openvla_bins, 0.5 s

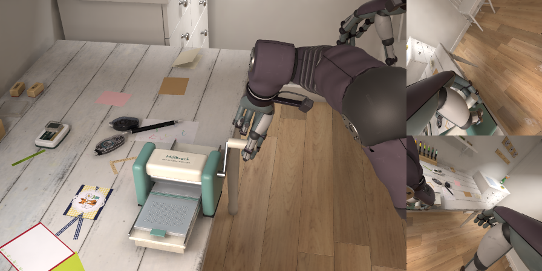R 340 -157 1041, 4 81 59, -56 -47 68, 114, tips 15 -24 137, 21 109 141, 4 109 141, -13 110 136, -28 111 118. L 98 39 1099, -30 89 34, -25 27 -93, 8, tips 15 -31 139, 24 -55 141, 6 -54 140, -9 -32 70, -22 -31 62. Camera 1580, -4 -81 -59

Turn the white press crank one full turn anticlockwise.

128 129 128 128 128 128 255 128 128 128 128 128 128 128 128 128 128 128 128 128 128 128 121 145 106 128 128 128 17 128 128 128 127 129 128 128 126 129 128 128 128 128 128 128
